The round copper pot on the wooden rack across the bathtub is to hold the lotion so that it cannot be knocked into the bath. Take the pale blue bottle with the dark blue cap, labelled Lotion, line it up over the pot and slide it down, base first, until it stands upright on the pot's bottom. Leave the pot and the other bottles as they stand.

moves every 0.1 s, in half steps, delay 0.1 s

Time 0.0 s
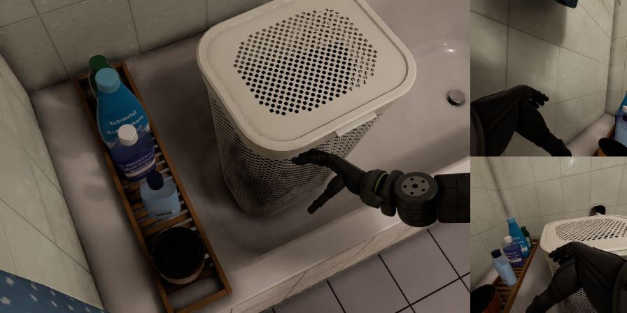C565 R540703332425564485477496597081t513490603i518589604m503590605r489590602l476588586e642640305 L502691237463556574590540515081t513510603i518411604m503411605r489410602l476412586e597665162

hold
R493500496t500505501i500495501m500495500r500495500l500497502
R479502491500502500500
R454504480500504497500i500494501m500495500r500495500l500497502
R426506473498504496500t500505500i500496500m500495500r500495500l500496502
R398508476499506494500t500507501m500499500 L500500497
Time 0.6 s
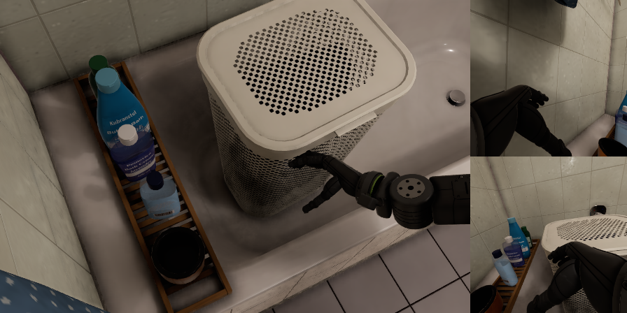C565 R537703331425564485478496597077t513494604i518583605m503585605r490585602l476585587e640642306 L502691237463556574590540515081t513510603i518411604m503411605r489410602l476412586e597665162

R378508485499506494500t500522501i500490501m500495500e397558534
R365506501499506494500t500506501i500497500m500498500e383558533
R362506514498506493500t500495499i500502500
R362508529498508493500i500505499
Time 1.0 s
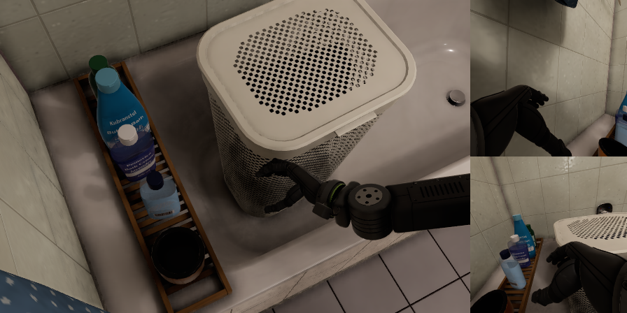C565 R516705328426567488482498598058t513508606i518576606m503580605r490581602l476582589e621653313 L502691237463556574590540515081t513510603i518411604m503411605r489410602l476412586e597665162

R366510540498508493500
R375516545499508494500
R388522545499506494500
R410526537499506494500
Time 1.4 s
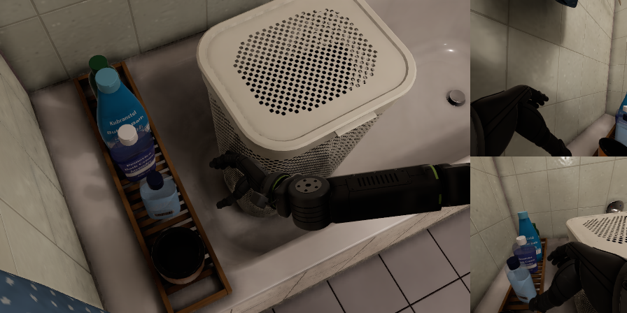C565 R495707335428569490486499599070t512498604i518580605m503580605r490581602l476582589e599658316 L502691237463556574590540515081t513510603i518411604m503411605r489410602l476412586e597665162

R436526528
R462520515500504497500
hold
hold
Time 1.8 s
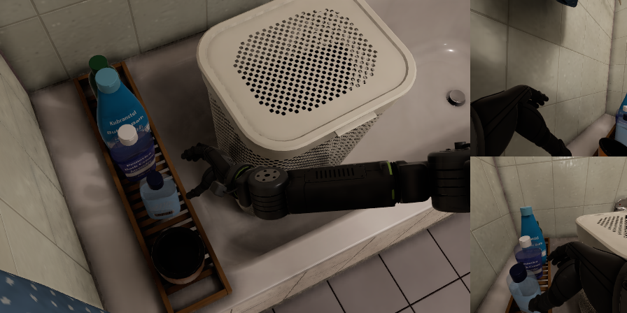C565 R484712339430570491488500599070t512498604i518580605m503580605r490581602l476582589e590658316 L501691237463556574590540515081t513510603i518411604m503411605r489410602l476412586e597665162

hold
hold
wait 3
R503496497
hold
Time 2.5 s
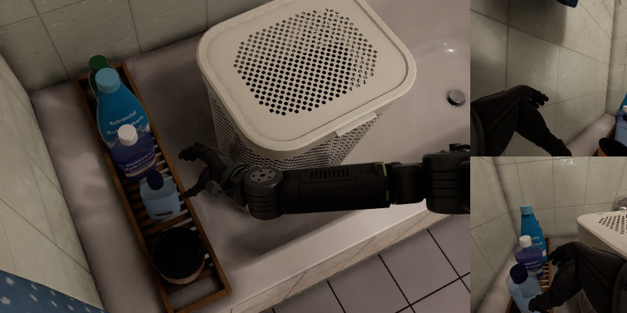C565 R484712339430571492489500599070t512498604i518580605m503580605r490581602l476582589e589659316 L501691237463556574590540515081t513510603i518411604m503411605r489410602l476412586e597665162

hold
hold
R494506498
R484516497
R470530496
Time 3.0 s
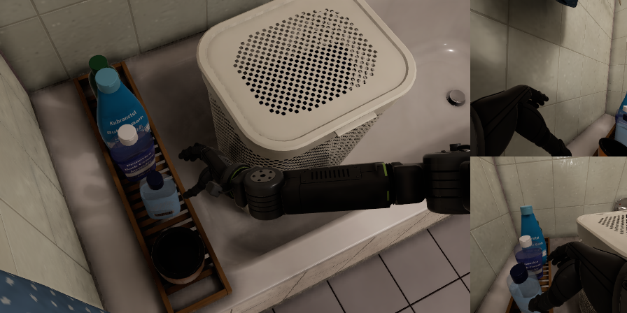C565 R483712339430571492489500599070t512498604i518580605m503580605r490581602l476582589e587659315 L501691237463556574590540515081t513510603i518411604m503411605r489410602l476412586e597665162

R458542494
R451548494
R449550492t500503500i500496500m500497500r500498500
R454546493t500506500i500494500m500495500r500495500l500498501
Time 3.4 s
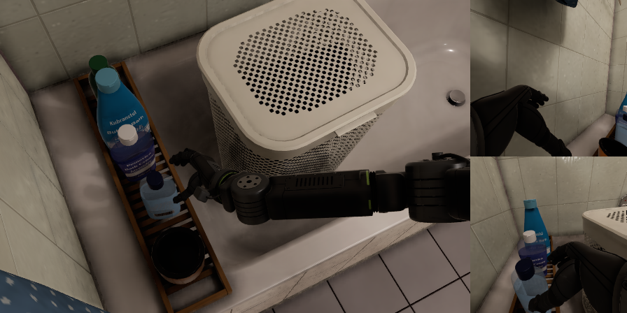C565 R477718339430571492489500599070t512498604i518580605m503580605r490581602l476582589e580660312 L501691237463556574590540515081t513510603i518411604m503411605r489410602l476412586e597665162

R461540494i500494500m500495500
R471530494i500498500m500499500r500495500l501496502
R480520496t500513500i500493500m500496500l501495502
R488510495t500504500i500497500m500499500l500497501
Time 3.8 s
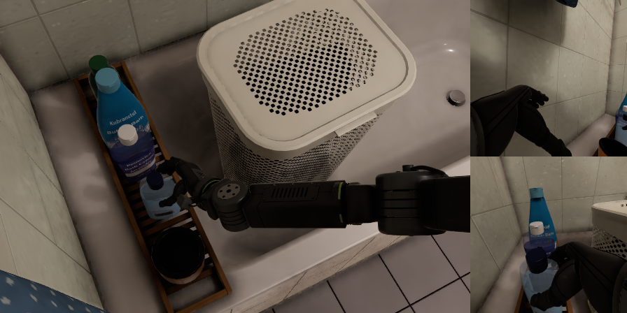C565 R470726338430571492489500599059t513504604i518574605m503576605r490575602l477579590e567659306 L501691237463556574590540515081t513510603i518411604m503411605r489410602l476412586e597665162

Rt500499500i500501500m500498500l500498501
Ri500503500
R501498498t500503500i500496500m500497500r500497500l500498500
Rt500505500m500495500r500495500l500496500
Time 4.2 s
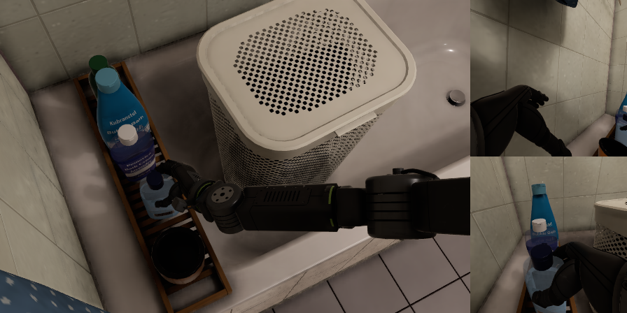C565 R469727338430571492489500599055t512506605i518573605m503574605r490574602l477575592e565659305 L502691237463556574590540515081t513510603i518411604m503411605r489410602l476412586e597665162

Ri500495500m500495500r500495500l500496500
Rt500504500i500495500m500495500r500495500l500496500
Rt500504500i500495500m500495500r500495500l500495500
Rt500504500i500495500m500495500r500495500
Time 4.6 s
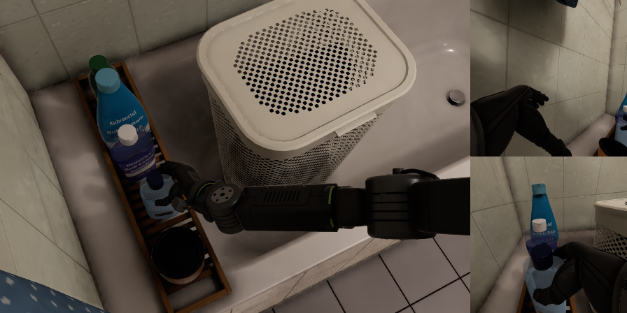C565 R469727338430571492489500599043t513512605i518566605m504568605r490568602l477570592e565659305 L501691237463556574590540515081t513510603i518411604m503411605r489410602l476412586e597665162

Rt500499500i500499500m500499500r500494500l500495500
Rt501511498i500495499m500498499l500496500
Rt502523495i500490498m500495499r500498499
Rt502531491i500486497m500493498r500497499
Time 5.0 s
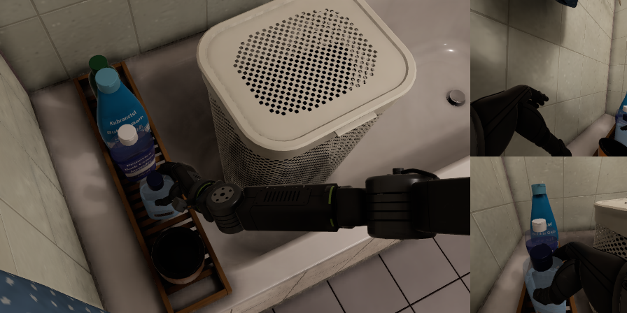C565 R469727338430571492489500599040t513512604i518564605m504566605r490564602l477564592e565659305 L501691237463556574590540515081t513510603i518411604m503411605r489410602l476412586e597665162

Rt502529492m500493498r500496499l500499500
Rt502530492i499483497m500490498l500497500
Rt501529491
hold
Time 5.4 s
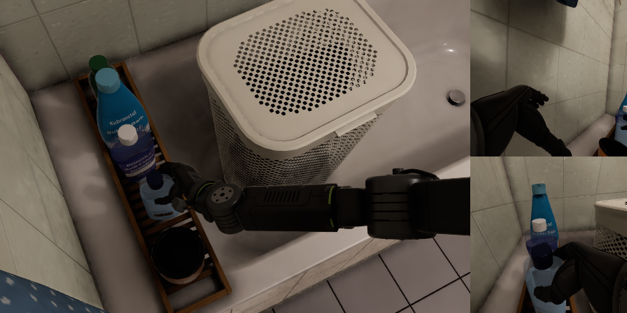C565 R469727338430571492489500599038t513514604i517564605m503565605r489564602l477561592e565659305 L501691237463556574590540515081t513510603i518411604m503411605r489410602l476412586e597665162

Rt501530491i500483496
hold
hold
R500488500
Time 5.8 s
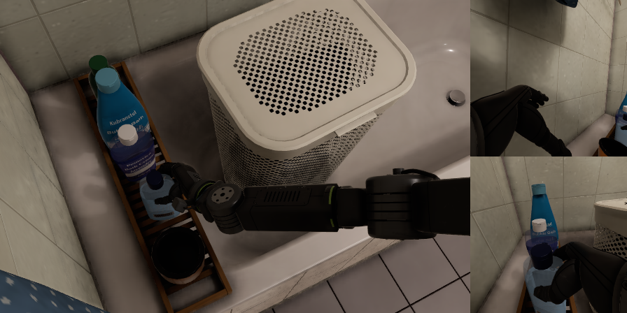C565 R469727338430571492489500599038t513514604i518564605m503565605r489564602l477560592e565659305 L502691237463556574590540515081t513510603i518411604m503411605r489410602l476412586e597665162

R500476500
R500454500
R503436500
R504412498
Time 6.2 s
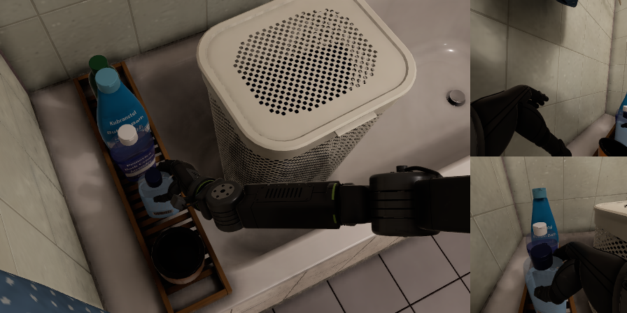C565 R469722338430571492489500599038t513514604i518564605m503565605r489564602l477560592e569659307 L501691237463556574590540515081t513510603i518411604m503411605r489410602l476412586e597665162

R505396494
R509388476
R518394456
R530420426
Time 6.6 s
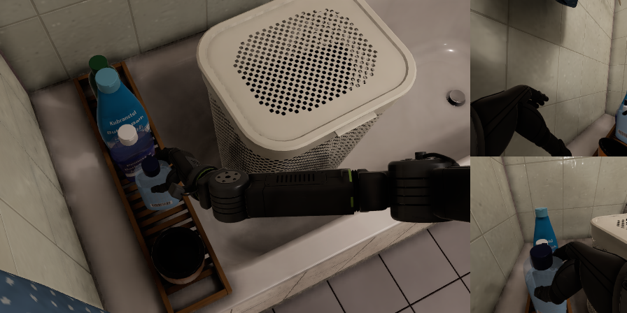C565 R470705335430571492489500599038t513514604i518564605m503565605r489564602l477560592e577659313 L501691237463556574590540515081t513510603i518411604m503411605r489410602l476412586e597665162

R538448407
R541478394
R541494394
R536502405
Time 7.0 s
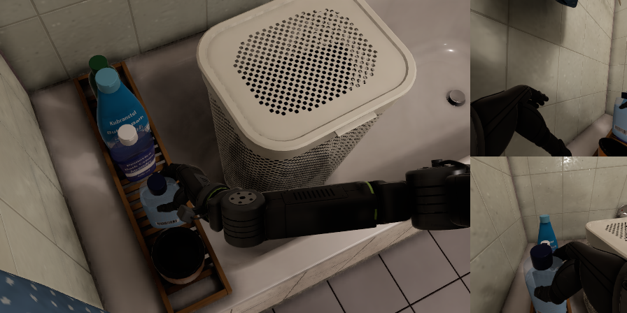C565 R476700320430571492489500599038t513514604i518564605m503565605r489564602l477560592e584662308 L502691237463556574590540515081t513510603i518411604m503411605r489410602l476412586e597665162

R532504420
R524504442500500500500
R517502457
R510500475
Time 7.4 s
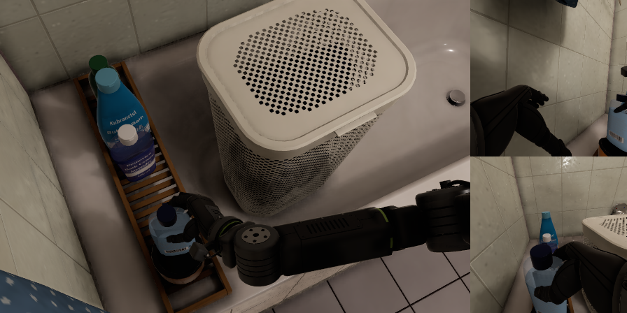C565 R479701310430571492489500599038t513514604i518564605m503565605r489564602l477560592e587663303 L501691237463556574590540515081t513510603i518411604m503411605r489410602l476412586e597665162

hold
hold
hold
hold
R503506500
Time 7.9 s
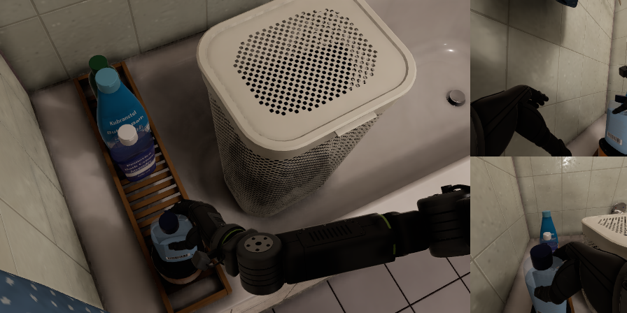C565 R480701308430571492489500599038t513514604i518564605m503565605r489564602l477560592e587664301 L501691237463556574590540515081t513510603i518411604m503411605r489410602l476412586e597665162

R503516500502500501500
R501530498
R501538498500500503500
R503550497t501530491r501496499
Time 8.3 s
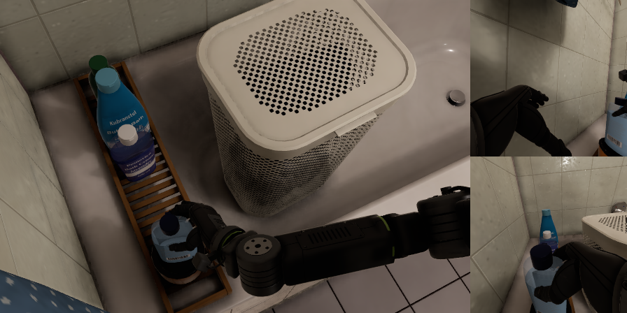C565 R480705308429570492489499599038t513514604i518564605m503565605r489564602l477560592e587664300 L501691237463556574590540515081t513510603i518411604m503411605r489410602l476412586e597665162

R504558498
R504562498
R501562498
R501558498
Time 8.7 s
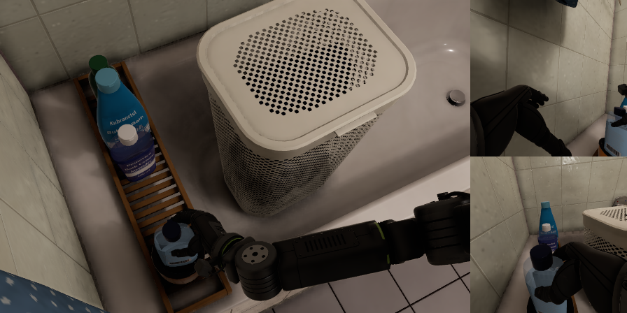C565 R480714308429570492489500599038t512514604i518564605m503565605r490565602l477560592e586665299 L501691237463556574590540515081t513510603i518411604m503411605r489410602l476412586e597665162

R501552498
R503540500
R503528500
R503520500
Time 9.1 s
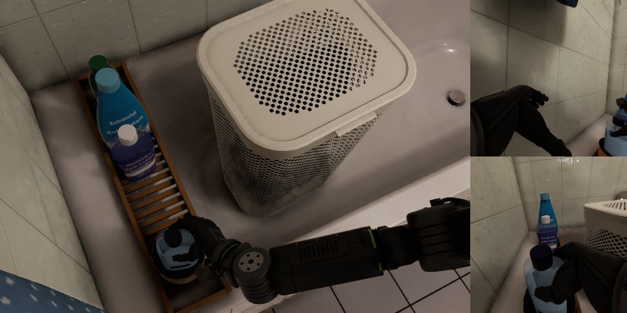C565 R480723308429570492489500599038t512514604i518564605m503565605r490565602l477560592e583665296 L501691237463556574590540515081t513510603i518411604m503411605r489410602l476412586e597665162

R503514500
hold
hold
hold
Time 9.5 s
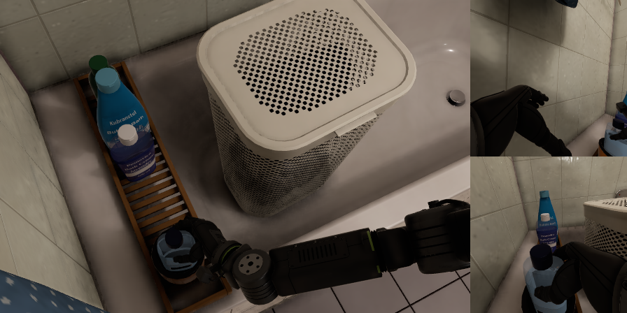C565 R480724308429570492489500599038t513514604i518564605m503565605r490564602l477560592e582665296 L502691237463556574590540515081t513510603i518411604m503411605r489410602l476412586e597665162

hold
R501504498t500516497i499491499m500495499r500498500
Rt499500500i500500501m500499500r500500501
Rt500499500i500501500m500501500r500501500l500501500
Rt500499500i500501500m500502500r500502500l500502500
Rt500499500i500502499m500502500r500502499l500503500
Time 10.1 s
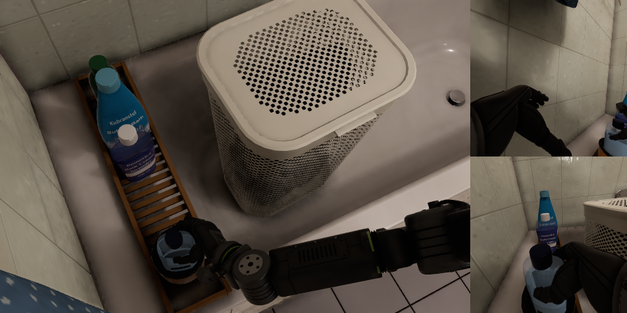C565 R480725307429570492489500599041t513512605i518565606m503567606r490566602l477561592e582665296 L502691237463556574590540515081t513510603i518411604m503411605r489410602l476412586e597665162

Rt500498500i500502500m500503500r500503500l500504500
Rt500491500i500508500m500507500r500508500l500512500
Rt500493500i500507500r500507500l500510500
Ri500504500m500503500r500504500
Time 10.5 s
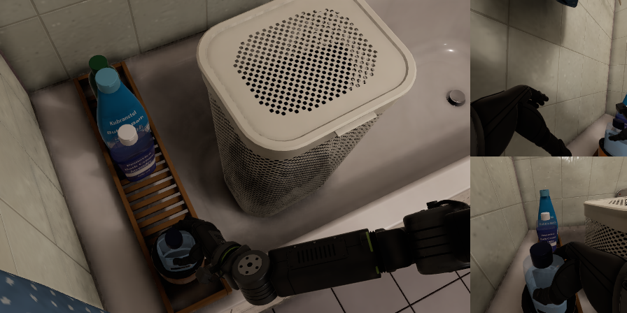C565 R480725307429570492489500599048t513509605i518569606m503570606r490570602l477567592e582665295 L501691237463556574590540515081t513510603i518411604m503411605r489410602l476412586e597665162

Rt500499500l500502500
R504494501t500495500i500506500m500505500r500506500l500507498
R512488502t500490500i500511500m500510500r500510500l500510496
R522478502r500510500
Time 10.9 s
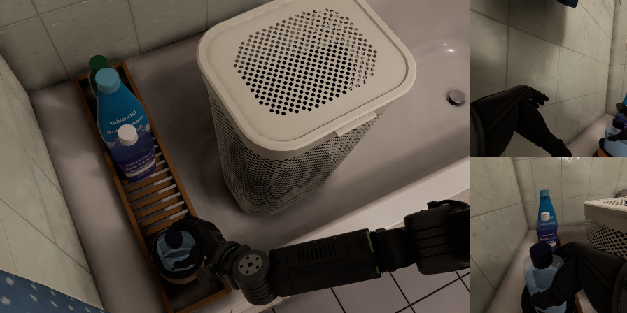C565 R480724308429570492489500599066t513500605i518579606m503578606r490579602l477579590e583665296 L501691237463556574590540515081t513510603i518411604m503411605r489410602l476412586e597665162

R534466502
R549452504r500502500
R565438506
R573430508
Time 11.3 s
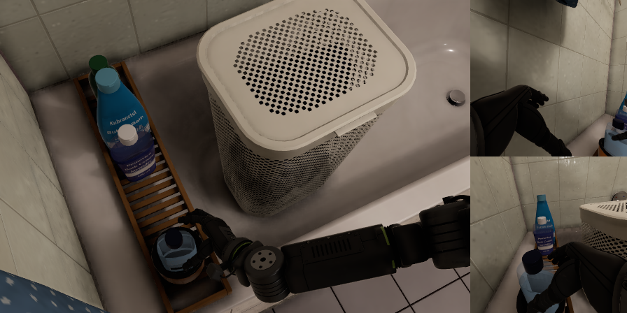C565 R487718308429570492489500599077t513495605i518584606m503583606r490584602l477582589e591665299 L501691237463556574590540515081t513510603i518411604m503411605r489410602l476412586e597665162

R576426508502500501500
R569434507
R553446505
R536464504
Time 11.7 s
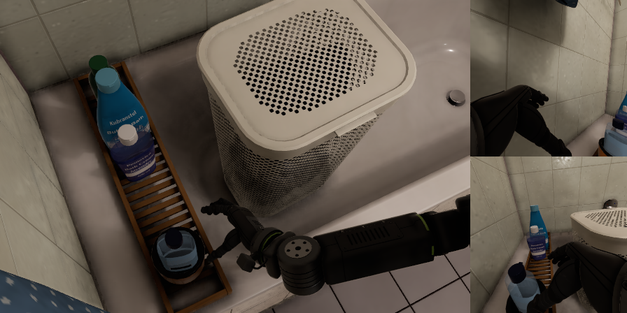C565 R498707309429570492489499599077t513495605i518584606m503583606r490584602l477582589e604662303 L502691237463556574590540515081t513510603i518411604m503411605r489410602l476412586e597665162

hold
hold
hold
hold
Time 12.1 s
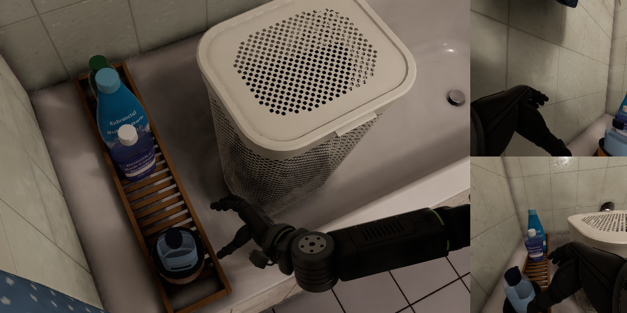C565 R500705310429570493489499599077t513495605i518584606m503583606r490584602l477582589e607661304 L502691237463556574590540515081t513510603i518411604m503411605r489410602l476412586e597665162

hold
hold
hold
hold
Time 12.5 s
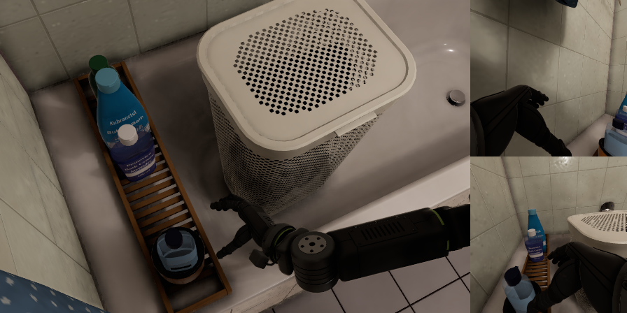C565 R500705310429570493489499599077t513495605i518584606m503583606r490584602l477582589e607661304 L502691237463556574590540515081t513510603i518411604m503411605r489410602l476412586e597665162

hold
hold
hold
hold
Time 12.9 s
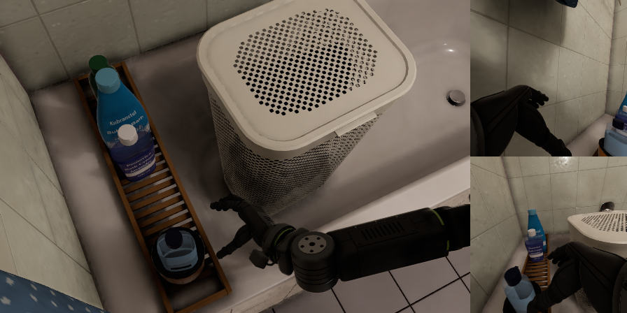C565 R500705310429570493489499599077t513495605i518584606m503583606r490584602l477582589e607661304 L502691237463556574590540515081t513510603i518411604m503411605r489410602l476412586e597665162

done
